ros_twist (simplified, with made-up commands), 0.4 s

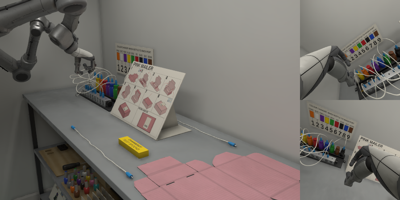R 540 -128 1078, 8 25 -97, 99 -12 5, 11, tips 17 32 122, 18 70 124, 7 47 80, -11 43 72. L 605 218 1165, 34 0 -94, -94 0 -34, 11, tips 16 -31 123, 18 -70 124, 7 -47 80, -11 -43 72. Base. Camera -5 -1516 1361, 53 80 -28, 83 -56 -1

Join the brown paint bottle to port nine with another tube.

right_twist: {linear: {x: -0.001, y: -0.004, z: 0.000}, angular: {x: 0.01, y: 0.00, z: 0.00}}
right_gripper: {position: 0.011}
right_thumb: {thumb_x: 0.000, thumb_y: 0.000, thumb_z: 0.000}
right_index: {index_x: 0.000, index_y: 0.000, index_z: 0.000}
right_middle: {middle_x: 0.000, middle_y: 0.000, middle_z: 0.000}
right_ring: {ring_x: 0.000, ring_y: 0.000, ring_z: 0.000}
left_twist: {linear: {x: -0.002, y: -0.005, z: 0.002}, angular: {x: 0.01, y: 0.00, z: 0.00}}
left_gripper: {position: 0.011}
left_thumb: {thumb_x: 0.000, thumb_y: 0.000, thumb_z: 0.000}
left_index: {index_x: 0.000, index_y: 0.000, index_z: 0.000}
left_middle: {middle_x: 0.000, middle_y: 0.000, middle_z: 0.000}
left_ring: {ring_x: 0.000, ring_y: 0.000, ring_z: 0.000}
cmd_vel: {linear: {x: -0.024, y: -0.254}, angular: {z: -0.005}}
